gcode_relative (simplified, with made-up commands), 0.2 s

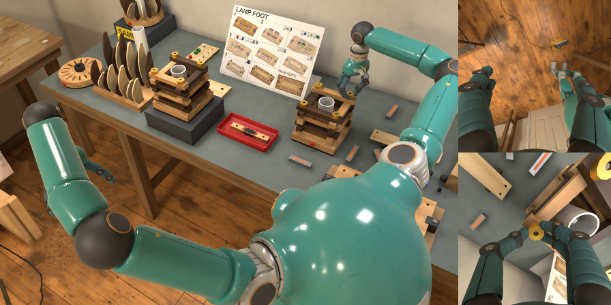R 447 -486 186, -1 0 -100, 33 94 0, 15, tips 0 -16 145, 12 15 145, -12 17 146. L 400 458 358, 0 -1 -100, 0 -100 1, 126, tips 0 75 145, 12 -74 147, -12 -74 147. Base. Camera -316 449 1112, 60 -34 -73, -53 -84 -5

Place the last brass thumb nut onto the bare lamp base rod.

T1 G91 G1 X-0.6 Y0.8 Z-0.5 A-0.5 B0.2 C-24.8 S0.2
